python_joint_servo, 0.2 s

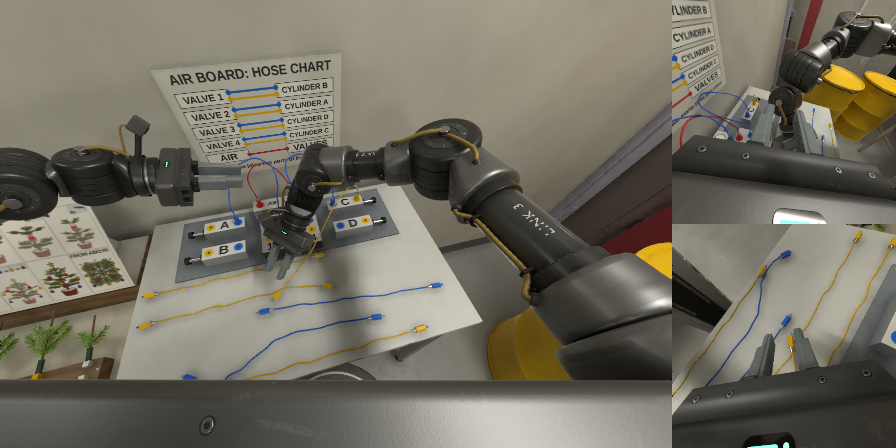R joints 86 -9 -109 72 -48 41 34, 386 151 117, -59 39 -71, 55 83 -1, 28. L joints 80 73 -83 127 -17 15 81, 479 200 339, 32 -91 -28, -94 -34 1, 28. Torso joints 782. Base. Head 0 53. Camera 124 2 650, 61 0 -79, 0 -100 0
right.servo_j([1.494, -0.153, -1.900, 1.252, -0.841, 0.724, 0.596])
right.gripper.move(0.028)
left.servo_j([1.391, 1.282, -1.451, 2.214, -0.301, 0.267, 1.421])
left.gripper.move(0.028)
torso.move(0.782)
base.move(0.000, 0.000, 0.000)
head.move(0.002, 0.919)

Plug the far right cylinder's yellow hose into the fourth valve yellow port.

right.servo_j([1.460, -0.175, -1.918, 1.220, -0.827, 0.703, 0.586])
left.servo_j([1.397, 1.295, -1.445, 2.206, -0.309, 0.288, 1.425])
